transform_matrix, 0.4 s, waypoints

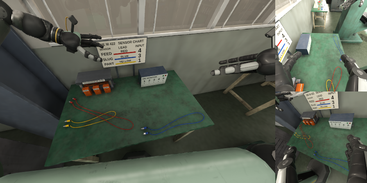R 389 -358 496, 54 58 -62, 52 -80 -30, 126, tips 0 -75 145, 23 74 147, 0 74 147, -23 74 147. L 587 139 490, 9 -86 -51, -100 -8 -3, 104, tips 0 62 146, 23 -102 129, 0 -59 147, -23 -102 129. Base. Camera 129 -8 718, 63 -6 -77, -9 -100 0
right matrix: 0.664 0.522 0.536 0.389 0.162 -0.800 0.578 -0.358 0.730 -0.297 -0.615 0.496; gripper: 0.126; thumb: 0.000 -0.075 0.145; index: 0.023 0.074 0.147; middle: 0.000 0.074 0.147; ring: -0.023 0.074 0.147
left matrix: 0.014 -0.996 0.088 0.587 -0.509 -0.083 -0.857 0.139 0.861 -0.033 -0.508 0.490; gripper: 0.104; thumb: 0.000 0.062 0.146; index: 0.023 -0.102 0.129; middle: 0.000 -0.059 0.147; ring: -0.023 -0.102 0.129
base: 0.000 0.000 0.000

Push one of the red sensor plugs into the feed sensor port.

right matrix: 0.663 0.522 0.537 0.389 0.163 -0.800 0.578 -0.359 0.731 -0.296 -0.615 0.495
left matrix: 0.013 -0.996 0.089 0.587 -0.508 -0.083 -0.857 0.138 0.861 -0.034 -0.507 0.491; gripper: 0.078; thumb: 0.000 0.052 0.145; index: 0.023 -0.103 0.129; middle: 0.000 -0.043 0.145; ring: -0.023 -0.103 0.129
